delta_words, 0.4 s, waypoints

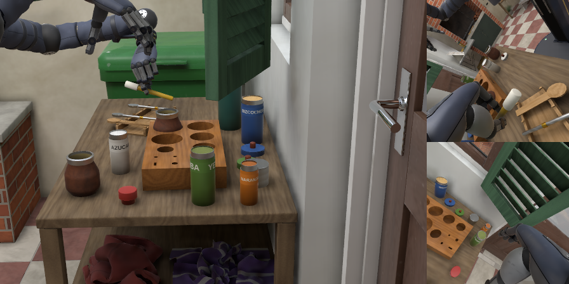R -195 239 1198, 0 100 0, 100 0 2, 96, tips 15 -12 123, 21 106 124, 4 106 125, -13 107 122, -28 104 102. L -202 463 1703, 24 96 -13, 22 7 97, 2, tips 15 -34 124, 16 -56 126, 6 -45 64, -10 -41 58, -22 -41 52. Base. Camera 1321, -1 35 94, 100 1 0

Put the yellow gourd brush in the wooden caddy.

R right 0 tipaway 0t500500500 L right 32 up 57 near 128 tipnear 4 ccw 13 tipleft 24 close 2t501492498i502509497m500500500r500500500l500500500 B500500500
